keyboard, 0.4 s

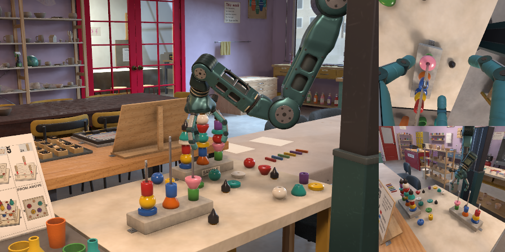R 46 311 1379, 13 99 -2, 42 -7 -90, 101, tips 0 -59 152, 51 29 153, -51 29 152. Base. Camera 549, 0 19 98, 100 1 0

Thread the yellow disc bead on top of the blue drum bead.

> d80 f18 w47 e10
